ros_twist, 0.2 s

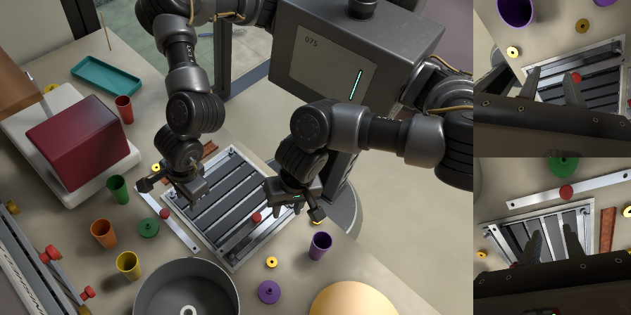R 575 -71 88, -1 0 -100, -12 -99 0, 36. L 455 123 104, 0 1 -100, 78 -63 -1, 38. Base. Camera 855 281 886, -46 -35 -82, -64 77 3

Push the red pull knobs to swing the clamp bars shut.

right_twist: {linear: {x: 0.110, y: -0.114, z: 0.015}, angular: {x: 0.00, y: 0.00, z: 0.00}}
right_gripper: {position: 0.036}
left_twist: {linear: {x: 0.090, y: -0.152, z: -0.030}, angular: {x: 0.00, y: -0.01, z: 1.52}}
left_gripper: {position: 0.038}
cmd_vel: {linear: {x: 0.000, y: 0.000}, angular: {z: 0.00}}
